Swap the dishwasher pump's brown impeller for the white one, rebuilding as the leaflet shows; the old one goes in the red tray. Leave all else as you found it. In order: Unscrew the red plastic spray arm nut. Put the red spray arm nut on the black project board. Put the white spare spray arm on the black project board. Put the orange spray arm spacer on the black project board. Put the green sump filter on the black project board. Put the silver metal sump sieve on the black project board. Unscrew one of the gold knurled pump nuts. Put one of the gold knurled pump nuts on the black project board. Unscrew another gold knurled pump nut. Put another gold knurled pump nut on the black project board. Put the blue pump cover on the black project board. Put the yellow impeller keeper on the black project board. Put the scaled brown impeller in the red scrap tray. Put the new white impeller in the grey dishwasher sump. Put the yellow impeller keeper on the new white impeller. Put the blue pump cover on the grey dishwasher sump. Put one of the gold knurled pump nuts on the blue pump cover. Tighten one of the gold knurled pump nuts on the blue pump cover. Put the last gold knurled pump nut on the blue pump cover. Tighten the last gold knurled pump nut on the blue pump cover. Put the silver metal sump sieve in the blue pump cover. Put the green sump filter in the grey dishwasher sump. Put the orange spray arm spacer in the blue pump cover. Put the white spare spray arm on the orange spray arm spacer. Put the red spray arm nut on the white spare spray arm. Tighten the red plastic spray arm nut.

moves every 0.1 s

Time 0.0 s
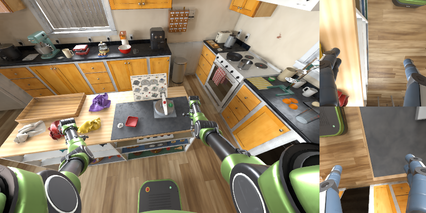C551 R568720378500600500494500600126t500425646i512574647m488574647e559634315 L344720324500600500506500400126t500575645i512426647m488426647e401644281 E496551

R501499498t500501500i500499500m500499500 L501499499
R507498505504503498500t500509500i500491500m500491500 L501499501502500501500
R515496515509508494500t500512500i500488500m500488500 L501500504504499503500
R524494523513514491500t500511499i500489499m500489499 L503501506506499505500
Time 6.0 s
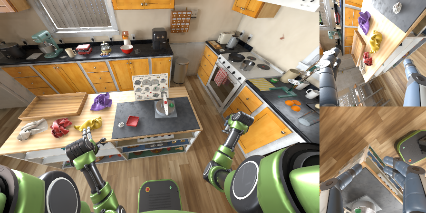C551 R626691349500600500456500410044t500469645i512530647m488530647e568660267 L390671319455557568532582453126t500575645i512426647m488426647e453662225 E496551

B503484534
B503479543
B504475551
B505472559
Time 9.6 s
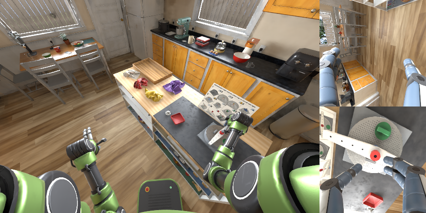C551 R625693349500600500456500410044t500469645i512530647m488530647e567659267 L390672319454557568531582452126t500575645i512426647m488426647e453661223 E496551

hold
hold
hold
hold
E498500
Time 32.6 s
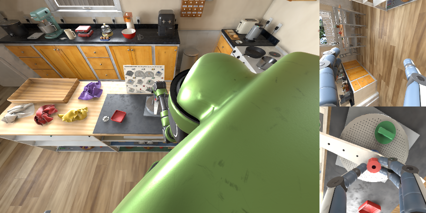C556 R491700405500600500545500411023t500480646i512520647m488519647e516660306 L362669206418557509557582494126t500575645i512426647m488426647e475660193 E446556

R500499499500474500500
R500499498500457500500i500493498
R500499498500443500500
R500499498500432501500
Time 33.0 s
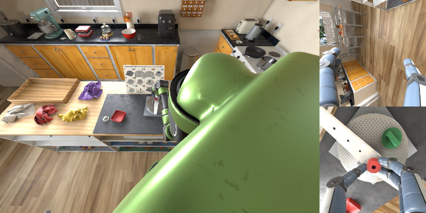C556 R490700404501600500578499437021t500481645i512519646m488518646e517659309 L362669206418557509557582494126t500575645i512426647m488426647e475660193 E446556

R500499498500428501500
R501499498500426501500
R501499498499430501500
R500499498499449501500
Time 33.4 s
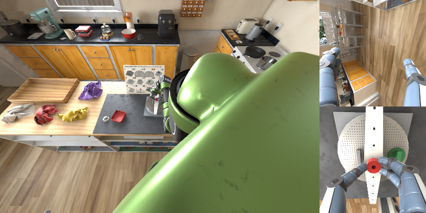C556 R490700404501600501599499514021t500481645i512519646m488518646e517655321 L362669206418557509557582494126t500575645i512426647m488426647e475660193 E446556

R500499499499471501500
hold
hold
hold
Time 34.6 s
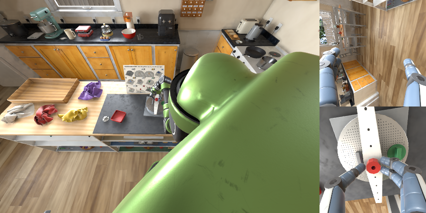C556 R490700404501600499598499480030t500476645i512524647m488523647e517656318 L362669206418557509557582494126t500575645i512426647m488426647e475660193 E446556

R500499499501573500500m500501500
R500499500501573500500t500499500
R500499500502570500500m500501500
R500498501502550500500t500499500
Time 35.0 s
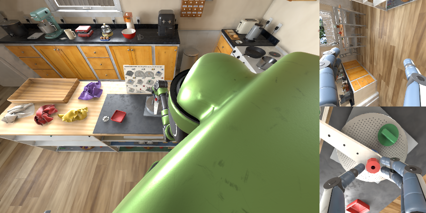C556 R491700405500600498553499415032t500475645i512524647m488524647e516659308 L362669206418557509557582494126t500575645i512426647m488426647e475660193 E446556

R500498501502528500500
hold
R500499499501503500500
hold
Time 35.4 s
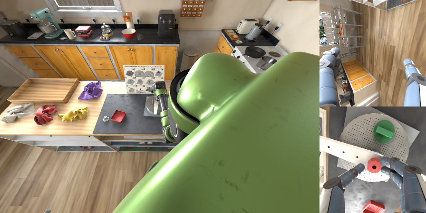C556 R490700405500600500539500408032t500474645i512524647m488524647e516660306 L362669206418557509557582494126t500575645i512426647m488426647e475660193 E446556

hold
R501499499500499500500t500505500i500495500m500494500
R501500499500498500500
R501500499500496500500t500505500i500495500m500494500
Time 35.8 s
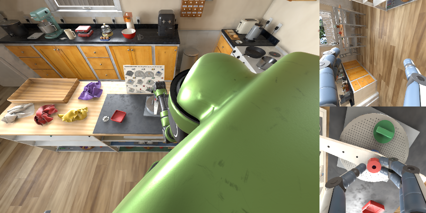C556 R490700405500600500540500409025t500479645i512521647m488520647e516660306 L362669206418557509557582494126t500575645i512426647m488426647e475660193 E446556

R501500499500495500500t500505500i500499500m500495499
R500499499500493500500t500502499i500498499m500497499
R500499499500491500500t500505498i500495498m500495498
R500499499500483500500t500507497i500493498m500493498
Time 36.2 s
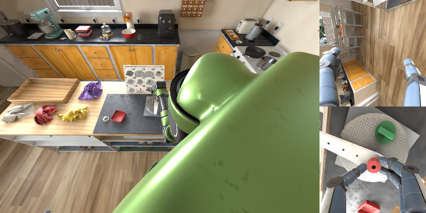C556 R490700405500600500548500412022t500480645i512520646m488518647e516660306 L362669206418557509557582494126t500575645i512426647m488426647e475660193 E446556

R500499499500473500500t500505498i500494498m500495498
R500499499500457500500t500505498
R500499498500443500500t500506498i500493498m500495498
R500499498500432501500t500507498m500494498
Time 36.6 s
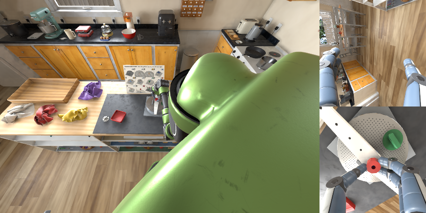C556 R490701404501600500584499445021t500480645i512519646m488518646e517659310 L362669206418557509557582494126t500575645i512426647m488426647e475660193 E446556

R500499499500428501500t500508497i500492498
R500499499500426501500m500494498
R500498498500430501500
R500498498500449501500t500508498
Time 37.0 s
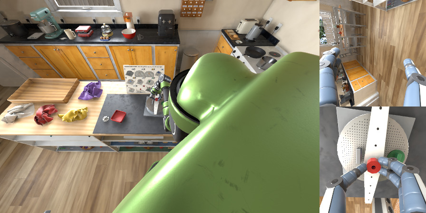C556 R490700404501600501597499523020t500481644i512519646m488518646e517655321 L362669206418557509557582494126t500575645i512426647m488426647e475660193 E446556

R500498499499472501500
hold
hold
hold
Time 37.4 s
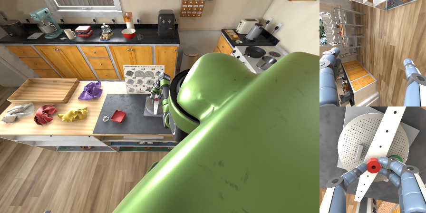C556 R490700404500600500593500538020t500481645i512520646m488518646e516653325 L362669206418557509557582494126t500575645i512426647m488426647e475660193 E446556

R500499499500500500500
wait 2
R500499499500502500500t500504499i500496499m500497499
R500499499500506500500t500499500i500499500m500499500
R500499499500518500500t500498500i500502500m500501500
R500499500500532500500t500497500i500503500m500503500
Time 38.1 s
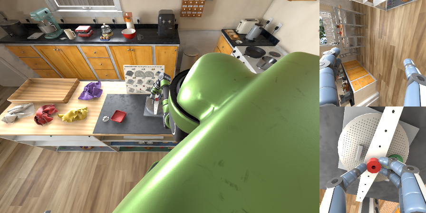C556 R490700404500600500595500532023t500479645i512520647m488519647e516653324 L362669206418557509557582494126t500575645i512426647m488426647e475660193 E446556

R500499500500549500500t500497500i500504500m500504500
R501499500500562500500i500503500
R501499499501569500500
R500499499501572500500t500499500m500502500
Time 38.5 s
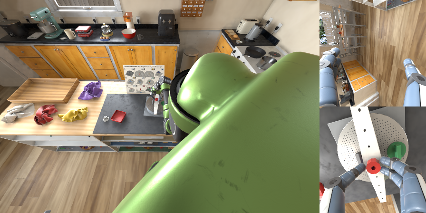C556 R491701404501600499595499470030t500476645i512524647m488523647e517657315 L362669206418557509557582494126t500575645i512426647m488426647e475660193 E446556

R500499499501573500500t500499500
R500498500502570500500t500499500
R500498500502551500500t500499500
hold
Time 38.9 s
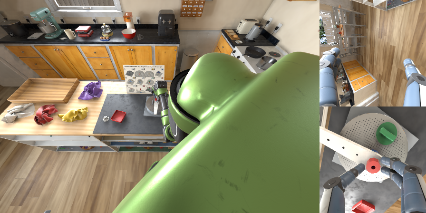C556 R490700405500600499548499412032t500475645i512524647m488524647e516660307 L362669206418557509557582494126t500575645i512426647m488426647e475660193 E446556

hold
R501499499501503500500t500499500
hold
hold
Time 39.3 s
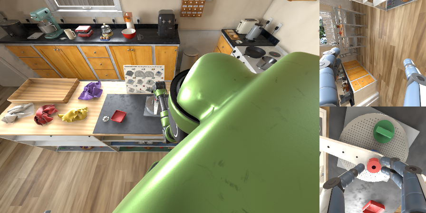C556 R491700405500600500539500408032t500474645i512524647m488524647e516660305 L362669206418557509557582494126t500575645i512426647m488426647e475660193 E446556

R500499499
R500500499500499500500t500504500i500495500m500495500
R500500499500498500500
R500499499500497500500t500504500i500495500m500495500
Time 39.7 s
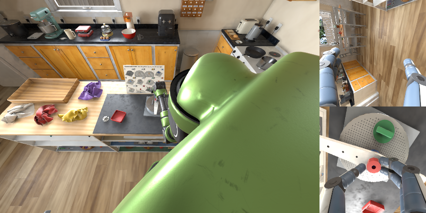C556 R490700405500600500540500409026t500477645i512521647m488520647e516660305 L362669206418557509557582494126t500575645i512426647m488426647e475660193 E446556

R501499499500496500500t500504500i500499500m500495500
R501499499500494500500t500504500i500501500
R500499500500493500500t500499500i500499499m500499499
R500499499500487500500t500503499i500495499m500497499
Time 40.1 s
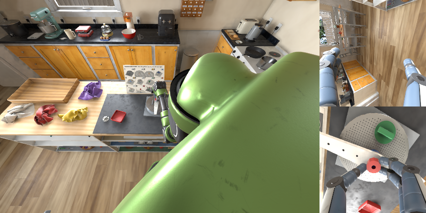C556 R490700405500600500546500411023t500479645i512521647m488519647e516660306 L362669206418557509557582494126t500575645i512426647m488426647e475660193 E446556

R500499499500479500500t500506498i500493498m500494498
R501499499500466500500t500509497i500491498m500492498
R500499499500450500500t500505498i500494498m500495498
R500499499500437500500t500505498
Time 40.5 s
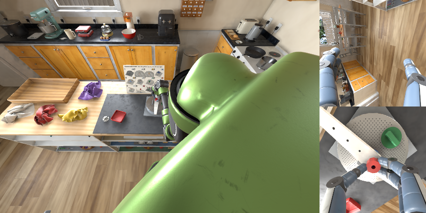C556 R490700404501600500572499431020t500481645i512519646m488517646e517659309 L362669206418557509557582494126t500575645i512426647m488426647e475660193 E446556

R500499499500429501500t500506498i500494498m500495498
R500499499500426501500t500508497i500493498m500494498
R500499499500426501500
R500498499500438501500
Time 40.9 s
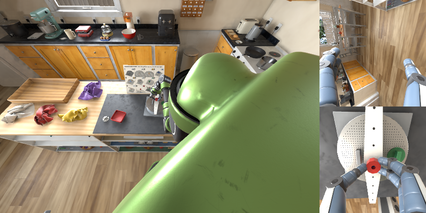C556 R490701404501600501599499514020t500481644i512519646m488517646e517655320 L362669206418557509557582494126t500575645i512426647m488426647e475660193 E446556

R500498499499460501500t500507498
R500498499499481501500
hold
hold
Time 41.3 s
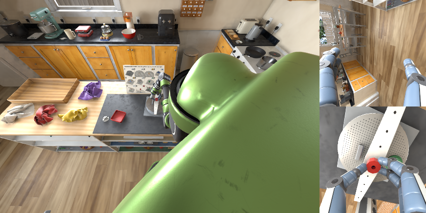C556 R490700404500600500592500538020t500481644i512519646m488517646e516653325 L362669206418557509557582494126t500575645i512426647m488426647e474660193 E446556

hold
R500499499500502500500t500505499i500495499m500495499
R500499499500506500500t500502500i500498500m500498500
R500499499500519500500t500499500i500501500m500501500
R500499500500533500500t500498500i500502500m500502500
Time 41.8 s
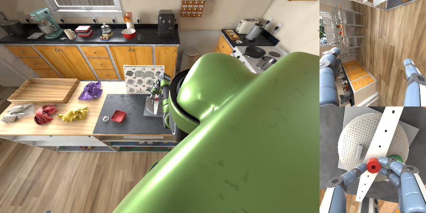C556 R490700404500600500595500532022t500480645i512520647m488518647e516653324 L362669206418557509557582494126t500575645i512426647m488426647e475660193 E446556

R500499500500550500500t500497500i500503500m500503500
R500499500500562500500t500497500i500503500
R500499499500569500500m500502499
R500499499501572500500t500500499
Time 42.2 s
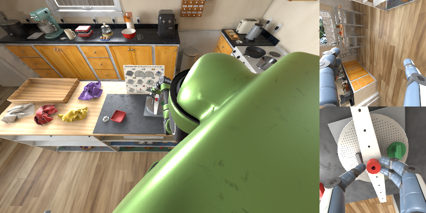C556 R490700404501600499595499470028t500477645i512523647m488522647e517657315 L362669206418557509557582494126t500575645i512426647m488426647e475660193 E446556

R500499499501573500500
R501499499502570500500t500499500i500501500m500502500
R500498500502551500500t500498501
hold
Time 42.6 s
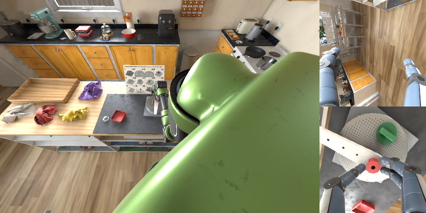C556 R491700405500600499548499412030t500476645i512524647m488523646e516660306 L362669206418557509557582494126t500575645i512426647m488426647e475660193 E446556

Rm500501501
R500499499501503500500
R501499499t500499500m500501500
hold
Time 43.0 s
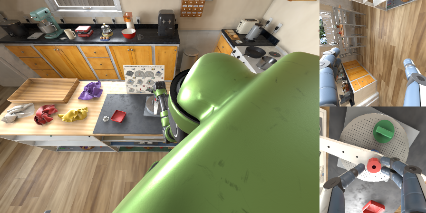C556 R490700405500600500539500408032t500475645i512524647m488524647e516660305 L362669206418557509557582494126t500575645i512426647m488426647e475660193 E446556

hold
R500500499500499500500t500504500i500495500m500495500
R500500499500498500500m500496500
R500499499500496500500t500504500i500495500m500496500
R501499499500495500500t500504500i500499500m500495500
